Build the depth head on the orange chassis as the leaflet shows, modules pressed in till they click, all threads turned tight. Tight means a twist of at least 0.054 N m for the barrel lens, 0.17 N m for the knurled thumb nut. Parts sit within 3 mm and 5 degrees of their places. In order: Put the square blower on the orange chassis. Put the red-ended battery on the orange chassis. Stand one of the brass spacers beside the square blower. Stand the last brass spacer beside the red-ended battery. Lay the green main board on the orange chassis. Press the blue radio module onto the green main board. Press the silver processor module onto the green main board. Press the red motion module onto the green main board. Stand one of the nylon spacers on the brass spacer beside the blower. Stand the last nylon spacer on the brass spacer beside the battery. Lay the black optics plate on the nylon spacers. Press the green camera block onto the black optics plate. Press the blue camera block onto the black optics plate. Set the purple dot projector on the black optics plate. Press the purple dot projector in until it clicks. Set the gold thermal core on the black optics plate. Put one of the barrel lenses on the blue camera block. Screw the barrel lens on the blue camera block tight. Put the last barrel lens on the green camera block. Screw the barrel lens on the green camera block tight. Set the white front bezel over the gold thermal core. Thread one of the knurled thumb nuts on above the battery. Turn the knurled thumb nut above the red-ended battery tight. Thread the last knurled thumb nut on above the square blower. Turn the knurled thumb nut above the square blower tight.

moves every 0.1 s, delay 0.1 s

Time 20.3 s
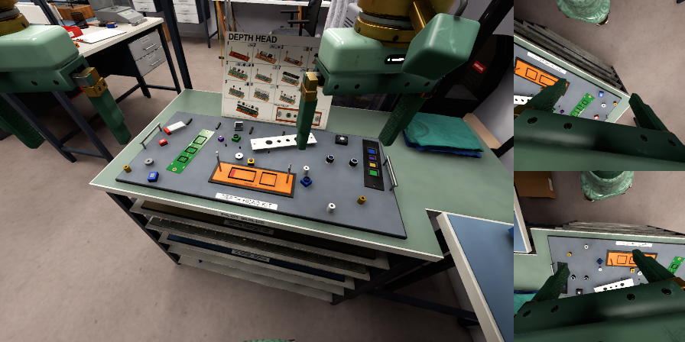C549 R531548302501600500400501493110e601502286 L439547302501600500400501494110e380509262 E496548

hold
B501501499
B504504496
R500500500 L500500500 B507508492
B511512487
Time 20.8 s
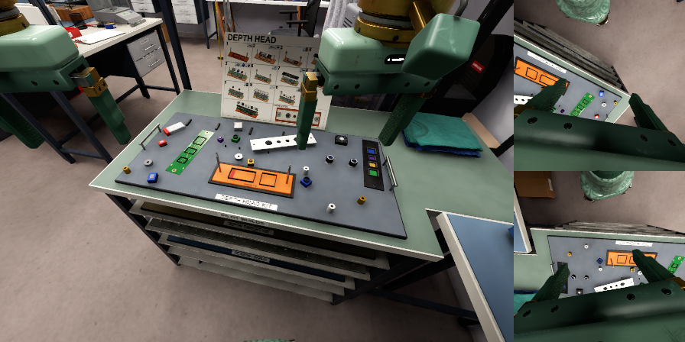C549 R531548302501600500400501493110e600502286 L439547302501600500400501494110e380509262 E496548

L499500500 B515516483
B518519480
B520521477
B522524475
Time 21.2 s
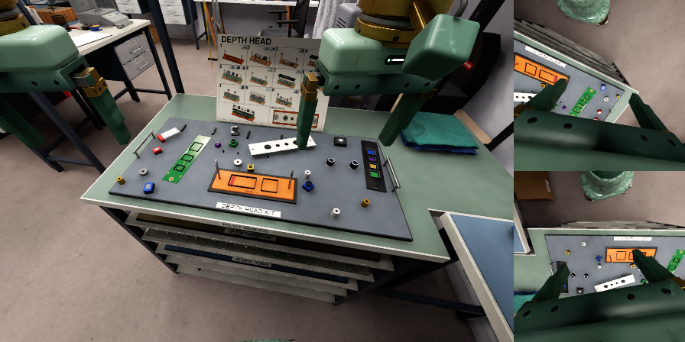C549 R531548302501600500400501493110e601502285 L439547302501600500400501494110e381509260 E496548

B523526473
B525527472
B526528471
B526527471
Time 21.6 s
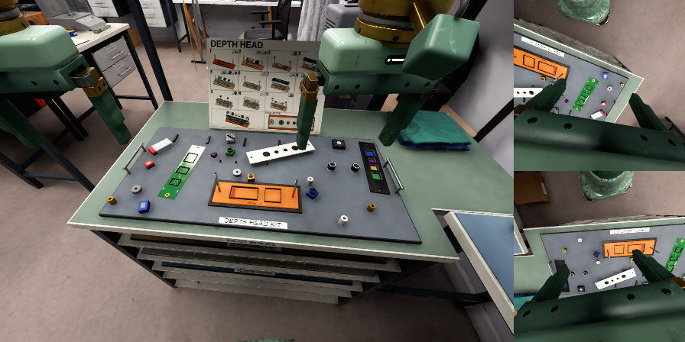C549 R531548302501600500400501493110e601502286 L439547302501600500400501494110e381509260 E496548

B525526472
B524525473
R500499499 B522523476
B519521478
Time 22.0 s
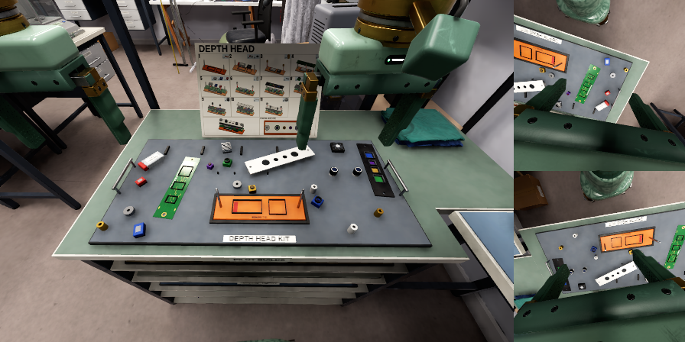C549 R531548302501600500400501493110e601502285 L439547302501600500400501494110e381509260 E496548

B516518481
B513514485
B510511489
B507507493
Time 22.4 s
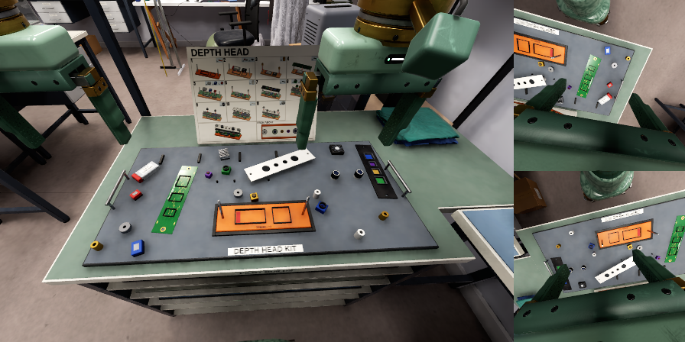C549 R531548302501600500400501493110e601502285 L439547302501600500400501494110e381509261 E496548

hold
hold
hold
hold
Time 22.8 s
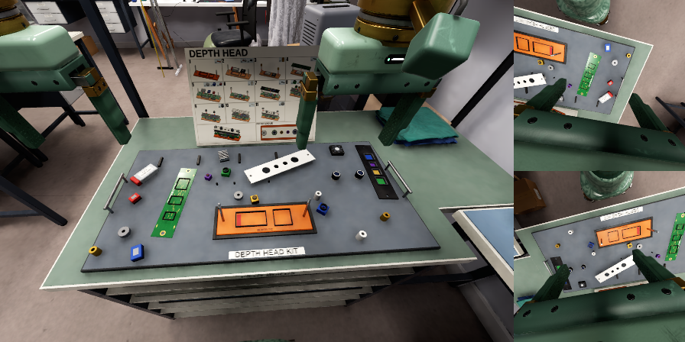C549 R531548302501600500400501493110e600502286 L439547302501600500400501494110e380509262 E496548

hold
hold
hold
E501502
E506514
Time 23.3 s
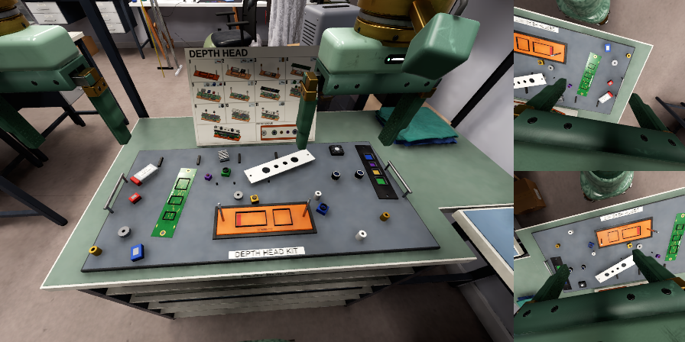C549 R531548302501600500400501493110e600502286 L439547302501600500400501494110e380509262 E496548

E513532
E516542
E513534
hold
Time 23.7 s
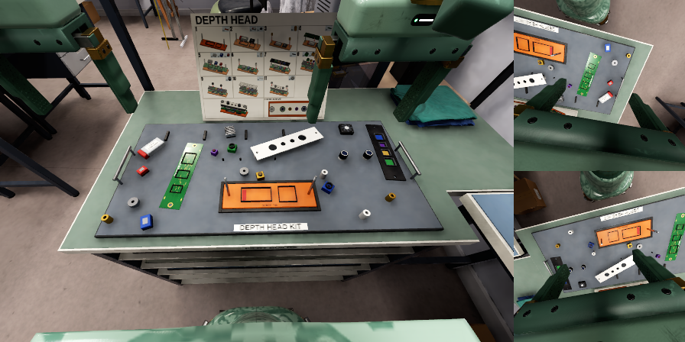C556 R535545302501600500400501498110e603499282 L443544307501600500400501499110e382507270 E499555

hold
hold
hold
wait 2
R505506508500506500460
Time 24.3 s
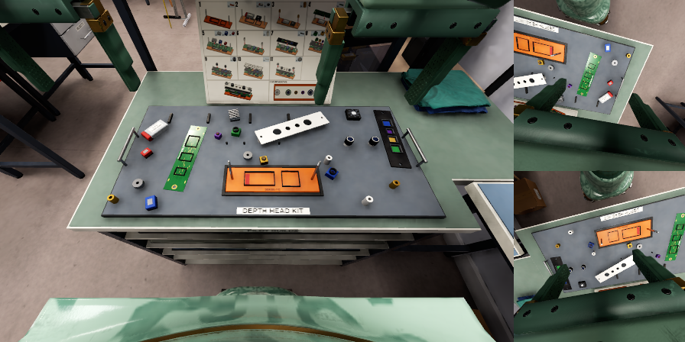C558 R536544302501600500400501500110e604498281 L444543308501600500400501500110e383506273 E500558

R511513517500512500460
R516521526500518500460
R520525532500523500477
R522528536501526500500
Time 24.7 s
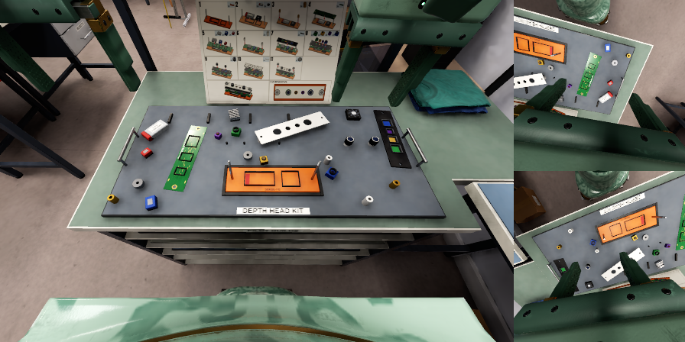C558 R540550309501600500401501516068e606502282 L444543308501600500400501500110e383506273 E500558

R522529537501526500500
R523529537500526500500
R522528537501526500500
R522529536501526500500
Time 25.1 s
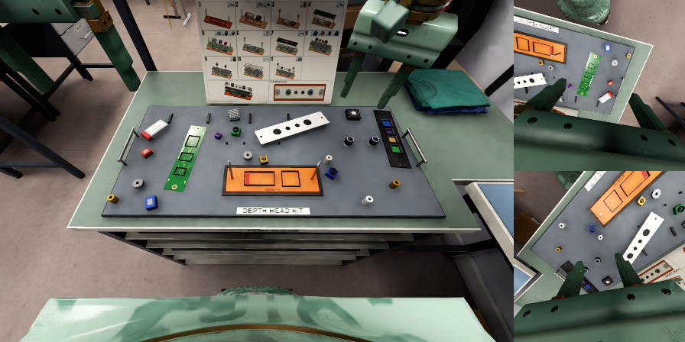C558 R550562325500600499415501552054e609510284 L444543308501600500400501500110e383506273 E500558

R522531536501526500500
R521533535501525500500
R521534535501525500500
R521534535501524500500
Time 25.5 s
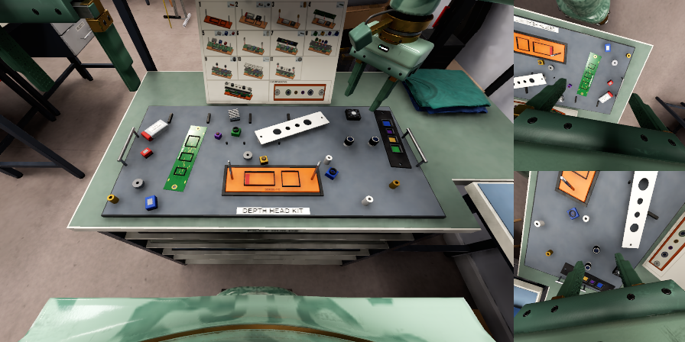C558 R559576340500600499441501581054e608518288 L444543308501600500400501500110e383506273 E500558

R520534534501524500500
R520535534501524500500
R521534535501524499500
R518530531501521499500
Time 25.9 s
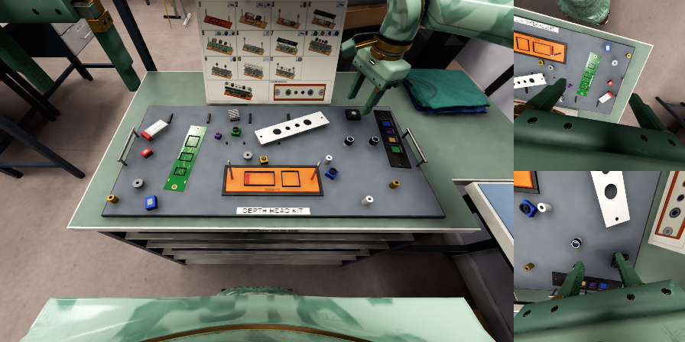C558 R568592355500600499474501596054e603528293 L444543308501600500400501500110e383506273 E500558

R515526526502519500500
R511520520502514500500
R508513514501509500500
R503506507501505500500
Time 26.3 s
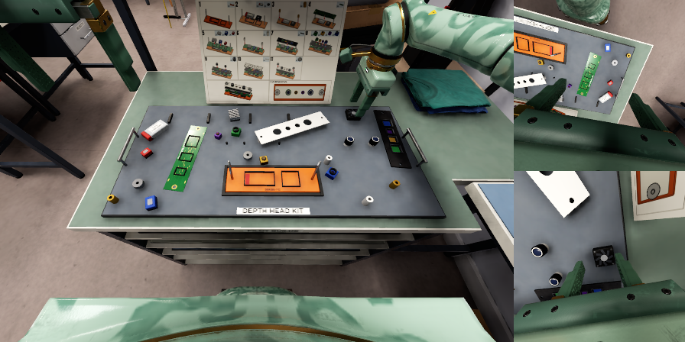C558 R575603366501600499501501600054e595536298 L444543308501600500400501500110e383506273 E500558

hold
hold
hold
R500499500
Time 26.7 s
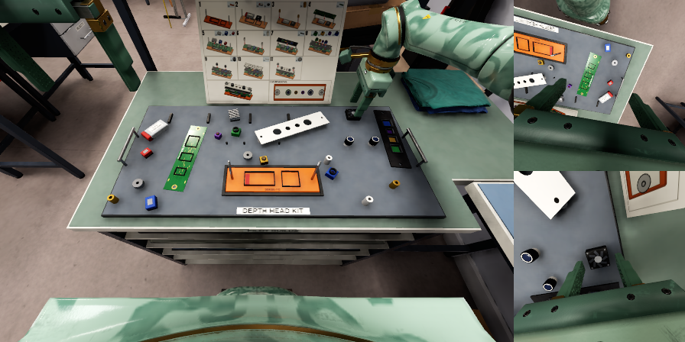C558 R576605368501600500506500600054e593537299 L444543309501600500400501500110e383506273 E500558

hold
R500502499
R501508497
R501512497499499499500
R501512499
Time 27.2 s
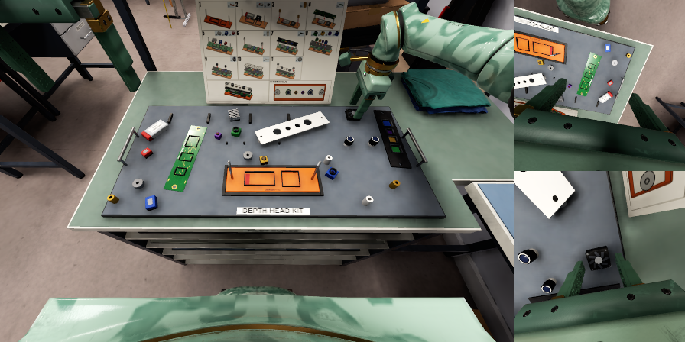C558 R577608368501600500505500600054e594538299 L444543309501600500400501500110e383506273 E500558

R500508500500500500500
hold
hold
hold
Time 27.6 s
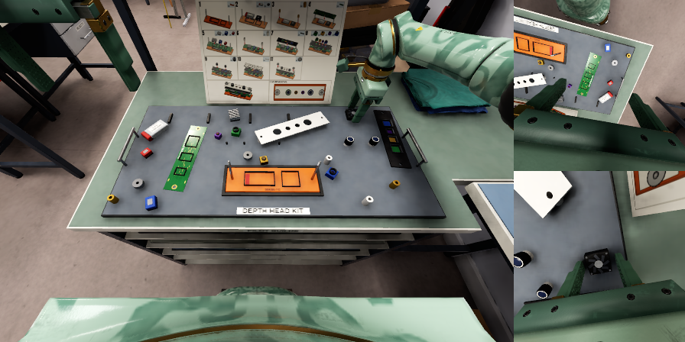C558 R577610368501600499505501600054e593540299 L444543308501600500400501500110e383506273 E500558

R500500499500500500460
R500500499500500500460
R500499499500500500460
R500499500500500500490
R500499500500500500490
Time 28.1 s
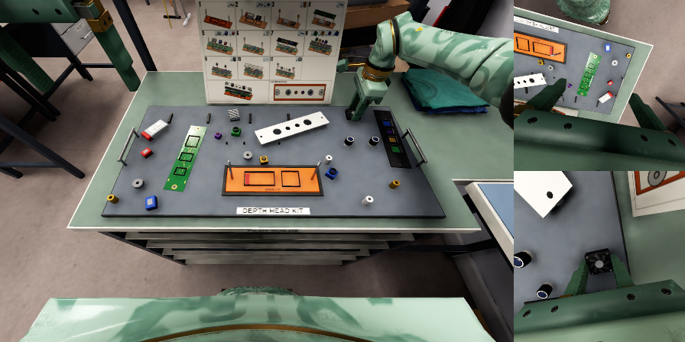C558 R576611367501600499505501600039e593540299 L444543308501600500400501500110e383506273 E500558

R500500499500500500490
hold
hold
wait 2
R498486497
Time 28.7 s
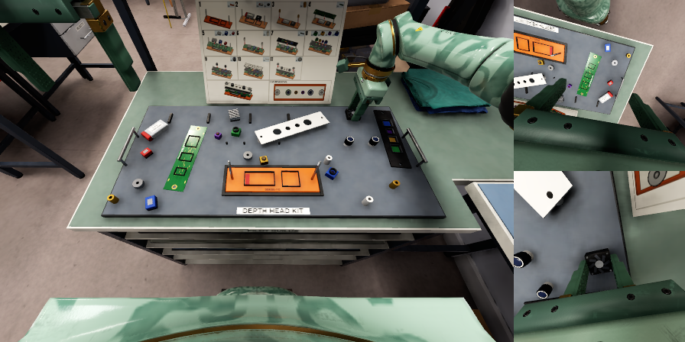C558 R577611367501600499505501600039e593540299 L444543308501600500400501500110e383506273 E500558

R493474491
R479472477500499500500
R466478463
R460482456500499500500
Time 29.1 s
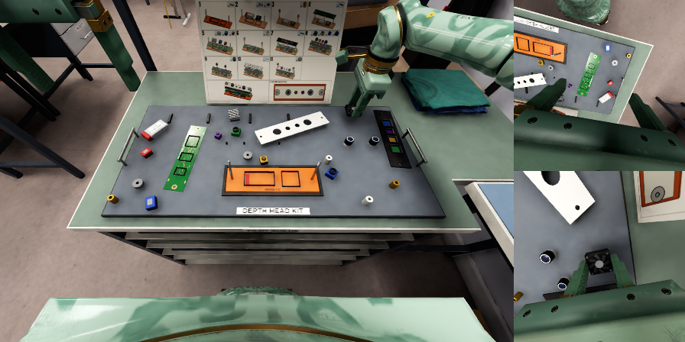C558 R570601361502600500504500600039e598535297 L444543309501600500400501500110e383506273 E500558

R458484454499499500500
R458484454499499501500
R458484454499499501500
R458484453499498501500
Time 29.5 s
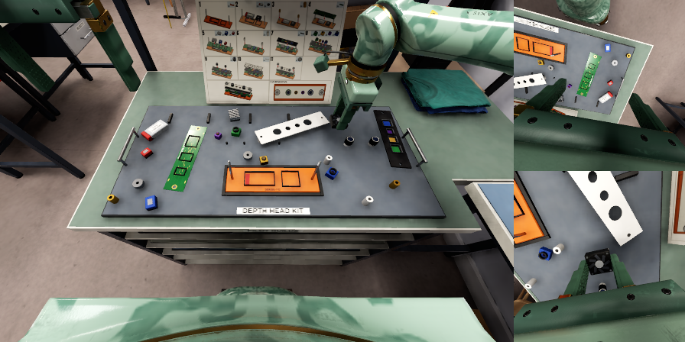C558 R552594342501600501503499600039e604530293 L444543308501600500400501500110e383506273 E500558

R457485453
R457488454499499500500
R458495455499499500500
R463514461
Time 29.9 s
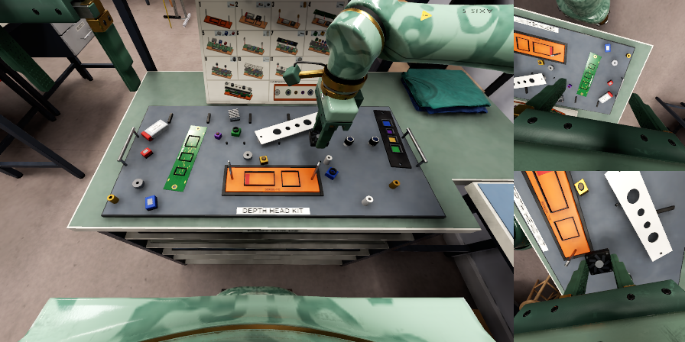C558 R534589322501600501501499600039e602527294 L444543309501600500400501500110e383506273 E500558

R471531469499499500500
R480533479
R486527486
R493519492
